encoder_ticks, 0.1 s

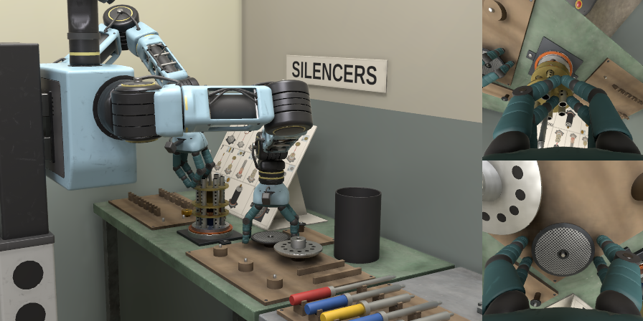R joints 92 21 -114 90 -88 67 109, 468 -57 21, 0 0 -100, -76 65 0, 99, tips 19 -58 131, 19 58 131, -19 58 131, -19 -58 131. L joints 131 30 -128 133 99 -63 31, 354 116 141, 16 10 -98, -50 87 0, 0, tips 19 5 131, 19 -9 131, -19 -13 131, -19 14 131. Torso joints 661. Base. Camera -391 -1379 502, 50 85 -18, 86 -51 0
3096,2281,755,3069,1050,2813,3289,99,19,-58,131,19,58,131,-19,58,131,-19,-58,131,3544,2389,597,3564,3171,1331,2398,0,19,5,131,19,-9,131,-19,-13,131,-19,14,131,661,0,0,2048

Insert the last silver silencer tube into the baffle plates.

3096,2281,755,3068,1050,2813,3289,100,19,-58,131,19,58,131,-19,58,131,-19,-58,131,3543,2389,597,3564,3170,1332,2398,0,19,2,130,19,-5,130,-19,-9,129,-19,10,130,661,0,0,2048
